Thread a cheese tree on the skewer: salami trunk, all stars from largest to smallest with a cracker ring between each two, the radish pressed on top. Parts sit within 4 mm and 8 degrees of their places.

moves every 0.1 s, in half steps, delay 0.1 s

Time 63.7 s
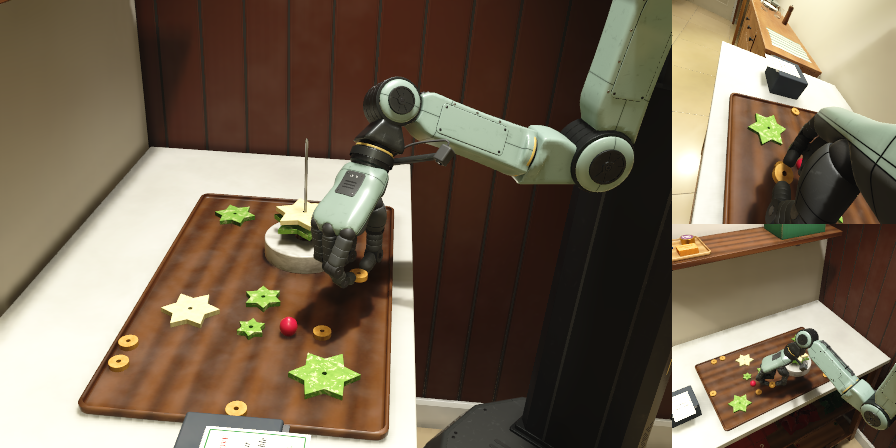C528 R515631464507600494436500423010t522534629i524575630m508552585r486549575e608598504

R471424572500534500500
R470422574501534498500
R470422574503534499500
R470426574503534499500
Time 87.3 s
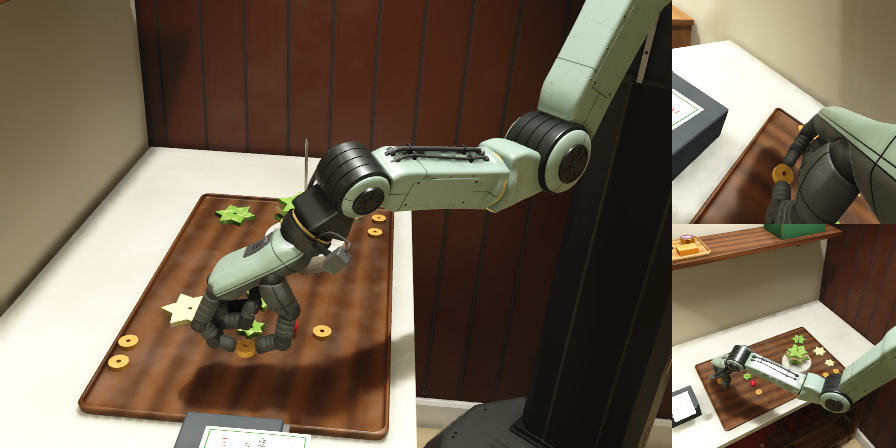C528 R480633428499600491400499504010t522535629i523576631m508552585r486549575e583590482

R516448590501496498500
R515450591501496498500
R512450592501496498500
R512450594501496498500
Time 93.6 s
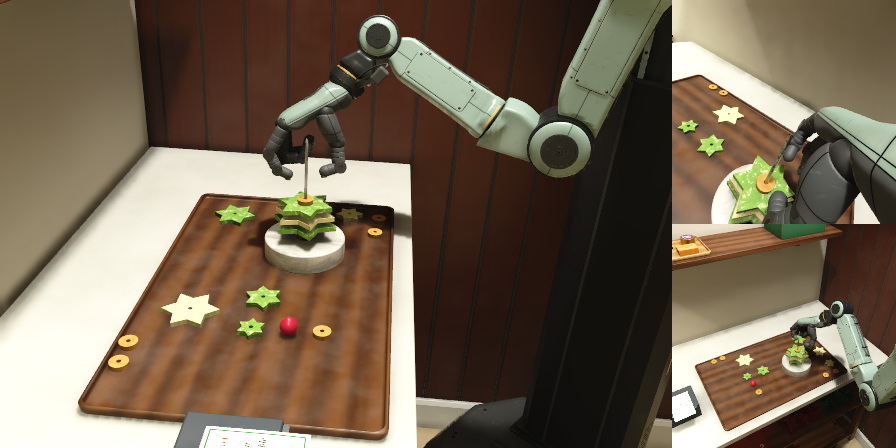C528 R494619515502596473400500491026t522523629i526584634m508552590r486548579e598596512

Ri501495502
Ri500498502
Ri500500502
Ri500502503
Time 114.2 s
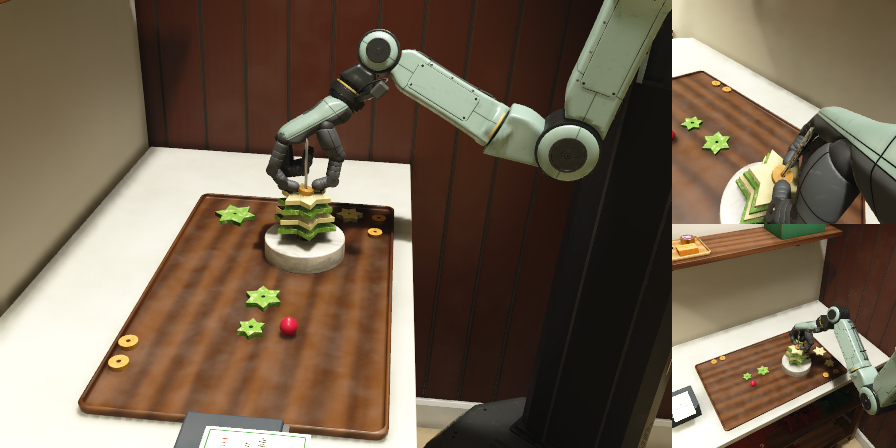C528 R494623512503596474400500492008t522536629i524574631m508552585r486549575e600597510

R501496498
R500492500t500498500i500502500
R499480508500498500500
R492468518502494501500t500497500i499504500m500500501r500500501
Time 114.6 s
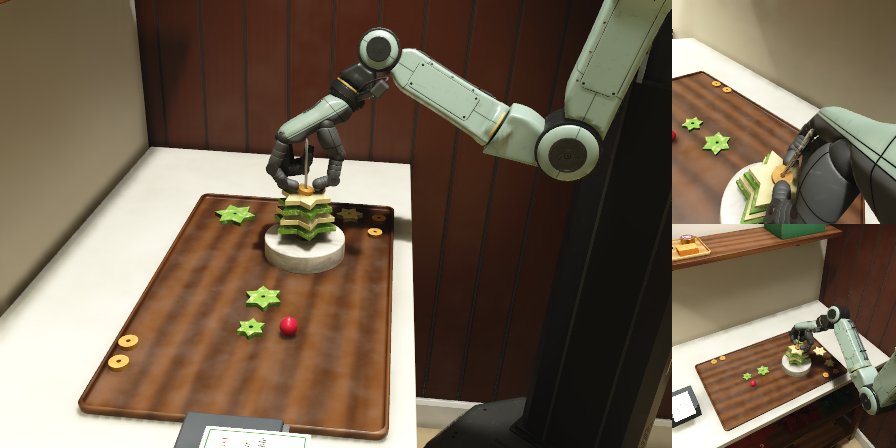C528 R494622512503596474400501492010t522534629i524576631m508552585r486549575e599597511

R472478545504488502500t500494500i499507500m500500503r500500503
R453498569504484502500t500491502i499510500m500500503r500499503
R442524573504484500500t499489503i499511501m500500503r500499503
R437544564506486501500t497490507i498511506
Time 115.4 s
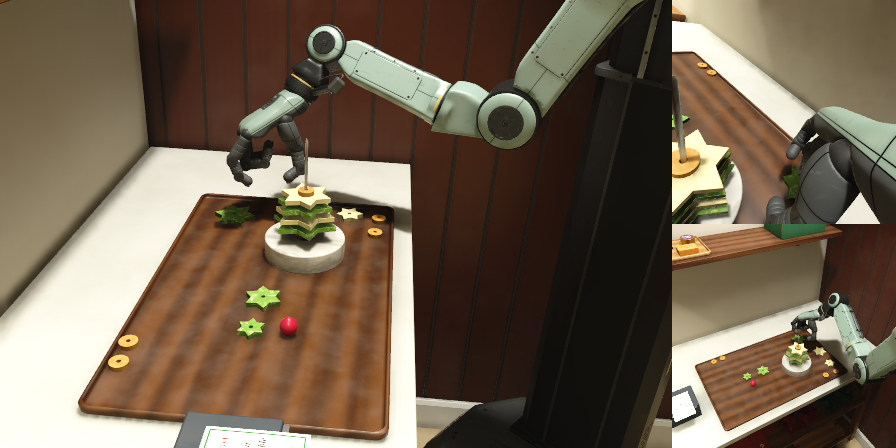C528 R475630534506598480404501474034t520519635i521594637m508552589r487548579e577588523

R451552529503490503500
R457548525503492503500
R463544521503492503500
R475532513504494502500
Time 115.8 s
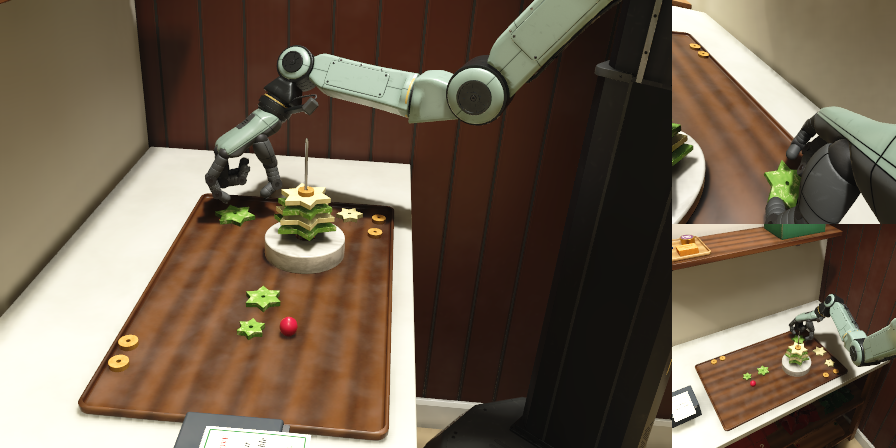C528 R464642540507598482406501466035t520518636i521594637m508552589r486548579e565580530

R486518507504496502500
R495508502
hold
hold
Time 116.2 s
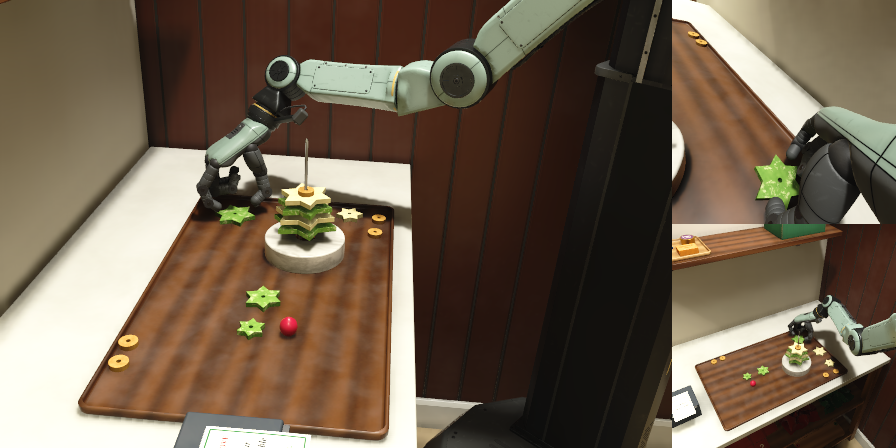C528 R461647543507598484407500463035t520518636i521594637m508552589r486548579e560576532

hold
hold
R498502499
hold
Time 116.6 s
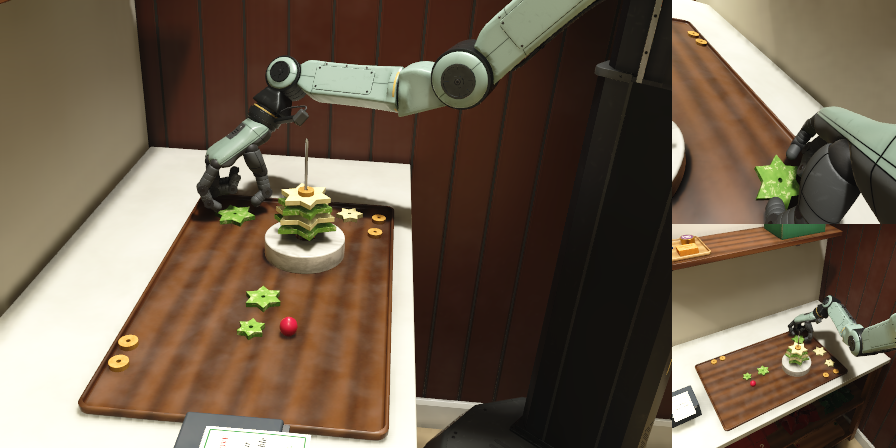C528 R461647543507599484407500463035t520518636i521594637m508552589r486548579e560576532

hold
hold
R498512499
R496522498
R496524498
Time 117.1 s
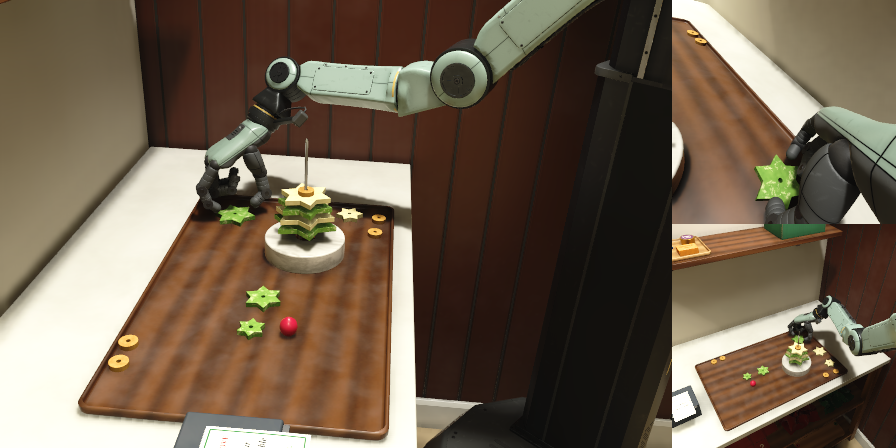C528 R460648543507599484407500463035t520518636i521594637m508552589r486548579e559575532

R498518499
R500510500
hold
hold
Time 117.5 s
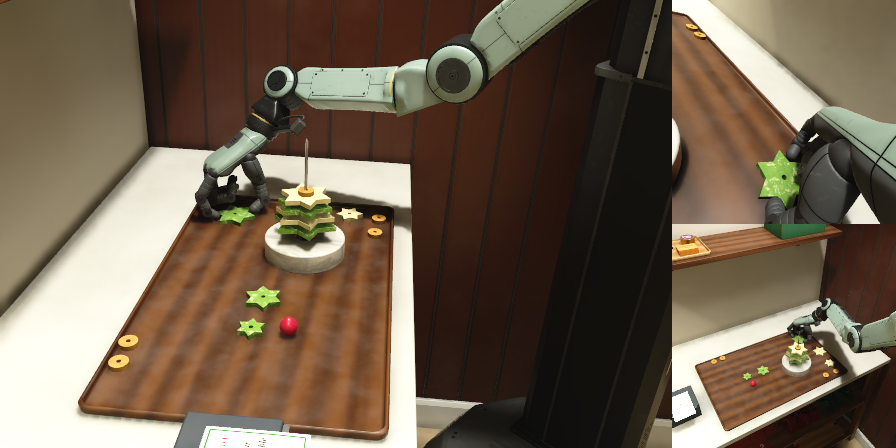C528 R460651542507599484407501463035t521518635i521594637m508552589r486548579e557574533

R500510500t500503496i500498497
R501514498t501506494i501495494
R501516498
R501512498t501504497i501495497
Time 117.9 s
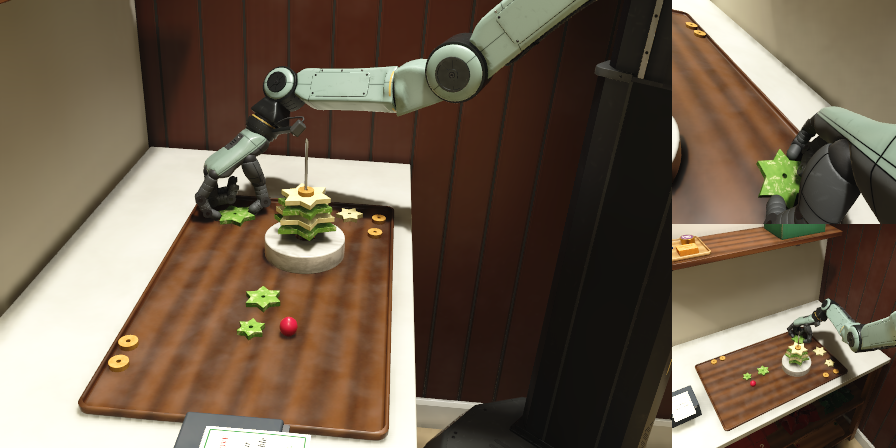C528 R460652542507599484407501463031t521521632i521592633m508552589r486548579e557573533

Rt499500502i500498501
R501508498t499502502i500496501m500500497r500501498
Rt499504502i501494500m500500496r500500496
hold
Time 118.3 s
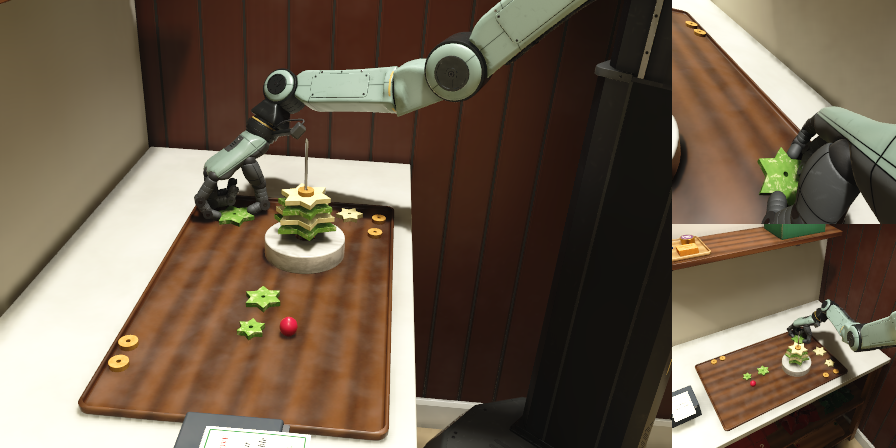C528 R459653542507599484407500463029t522522630i522590632m508552589r486548579e557573533

Rt499505499i501495498m500500496r500500497
R503508499m500500496r500500497
R503496499
R503480497m500500496r500501497
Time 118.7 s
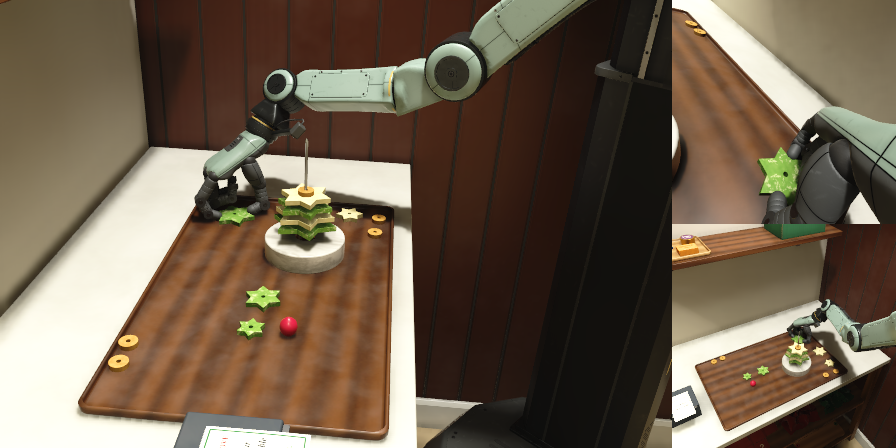C528 R460653542507599485407501463029t522523630i522589631m508552583r486549574e557573533

R507458494499504502500t500506499r500501497
R510440491499508502500m500500496r500501497
R517430486500510500500m500501497r500501497
R521426483500510500500
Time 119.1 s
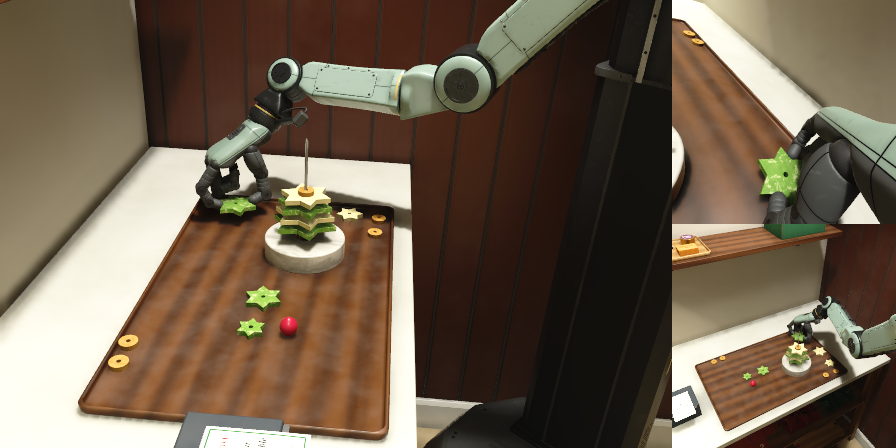C528 R461643541505599484406500467029t521523631i522589631m508552578r486550570e564580529

R522426479498510499500
R527422477499510497500m500501499r500501498
R533416473501510498500
R540412467500510500500
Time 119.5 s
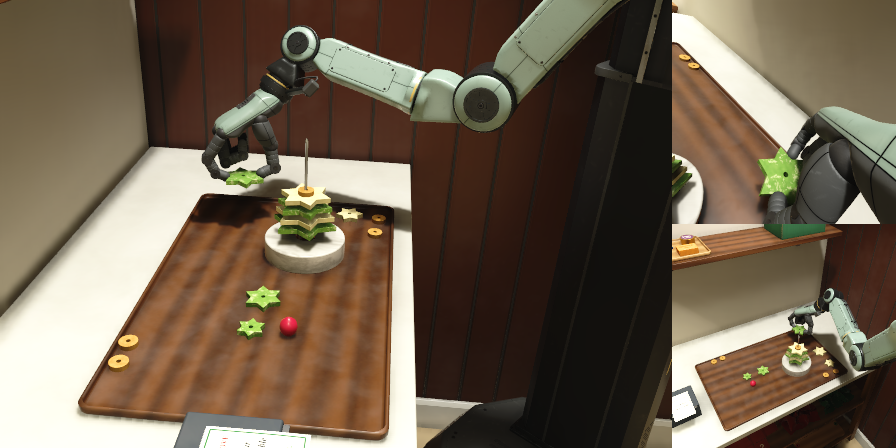C528 R466628537504599484404500473029t521523631i522589631m508553577r486551568e570584526

R544410463498510499500
R548410460499508497500
R550410456501506498500
R554418451499506497500
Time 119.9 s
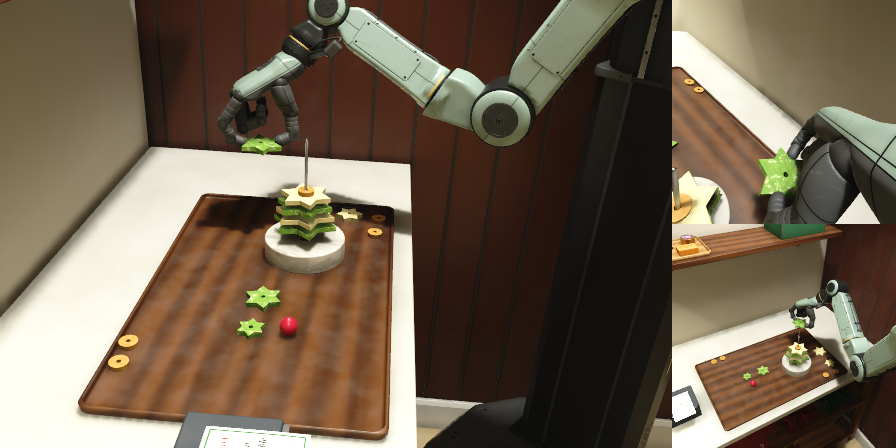C528 R475609529502599484402499481030t521523631i522589631m508554576r486551567e576588521

R561430446497508497500
R563456440497510497500
R561482439498510499500
R546498454498508499500
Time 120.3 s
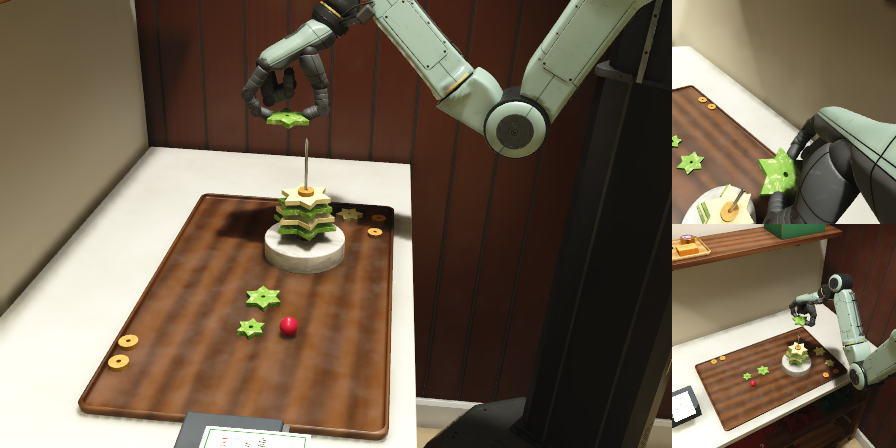C528 R489594516501599483401499489029t521523631i522589631m508554576r486551567e584593514

R526504474499504497500
R509502489
R502502496
hold
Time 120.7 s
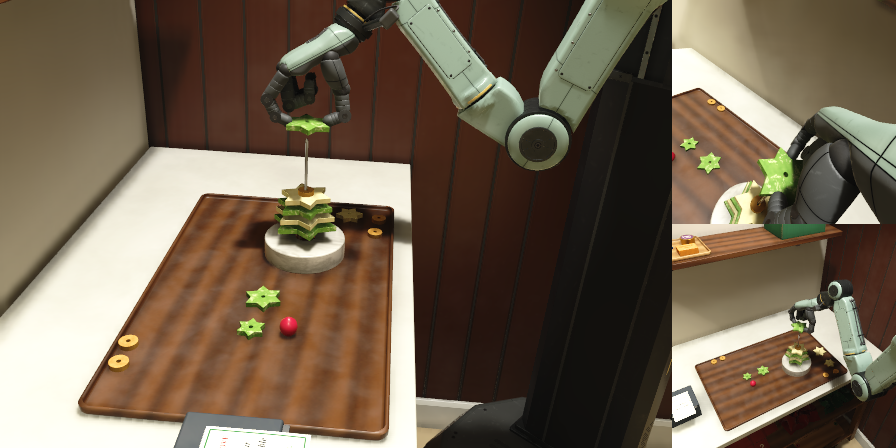C528 R495594511501599483400500492029t521523631i522589631m508554576r486551567e588594512

hold
hold
hold
R499512502
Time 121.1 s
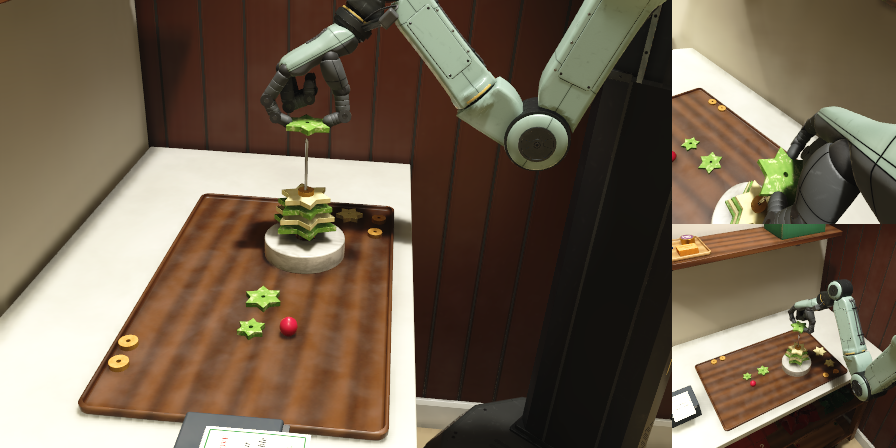C528 R495594511501599483400500491029t521523631i522589631m508554576r486551567e587594513

R499524502499500497500
R502526501
R500522500
R500522500
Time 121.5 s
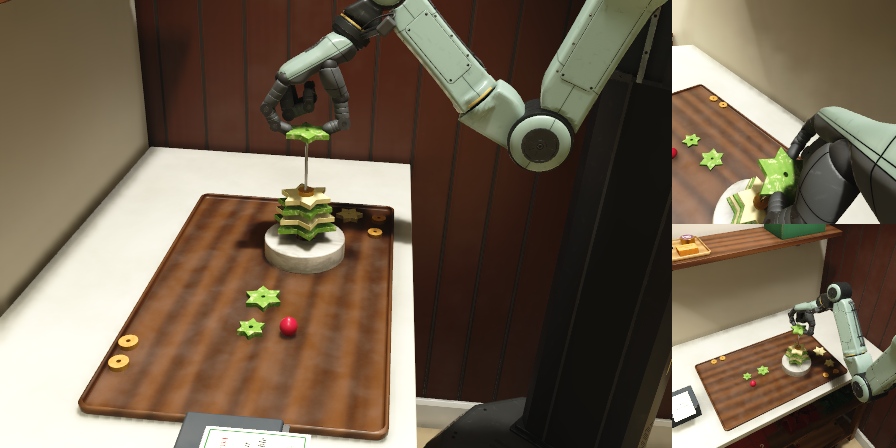C528 R495598511503598482400501491029t521523631i522589631m508554576r486551567e589594512

R500526500
R500540500496500500500
R501556503489500500500
R501568503487502501500
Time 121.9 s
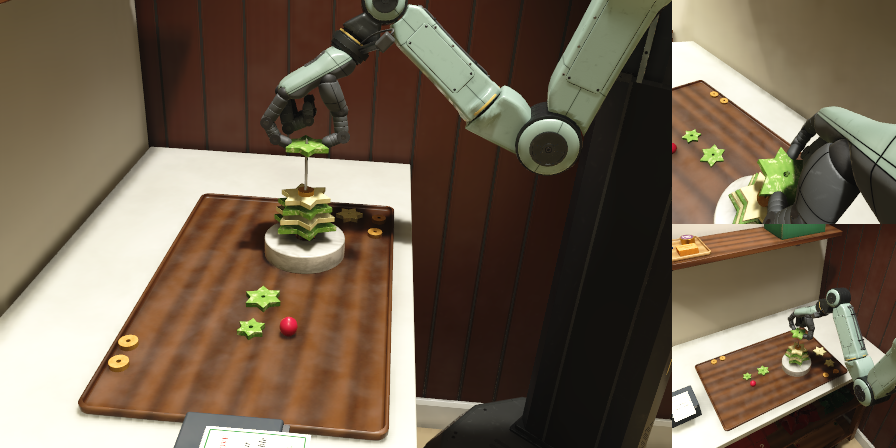C528 R495605511503598481400501491029t521523631i522589631m508554576r486551567e593595511

R501574503489502500500
R500558500494500499500
R500538500
R500518500
